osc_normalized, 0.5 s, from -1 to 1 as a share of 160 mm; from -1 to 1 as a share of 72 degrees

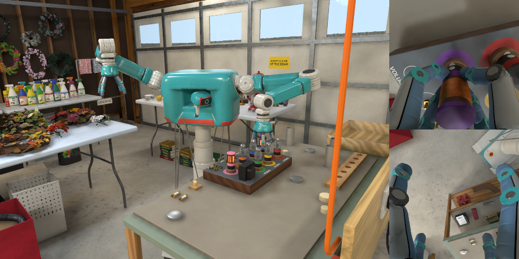R 438 -308 364, 0 0 -100, 0 100 0, 126, tips 0 -73 123, 72 0 123, 0 72 123, -72 0 123. L 293 401 94, 0 0 -100, -19 98 0, 23, tips 0 19 121, 18 0 122, 0 -18 121, -19 0 121. Base. Camera 1596 577 546, -90 -35 -27, -36 93 -4

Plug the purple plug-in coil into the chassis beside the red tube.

[0.000, 0.000, 0.000, 0.000, 0.000, 0.000, -1.00, 0.000, 0.000, 0.000, 0.000, 0.000, 0.000, 0.000, 0.000, 0.000, 0.000, 0.000, 0.000, -0.001, 0.001, -0.008, 0.000, 0.000, 0.000, 0.58, 0.000, 0.212, 0.153, 0.282, -0.006, 0.258, 0.000, -0.275, 0.252, -0.282, -0.006, 0.252, 0.000, 0.000, 0.000]
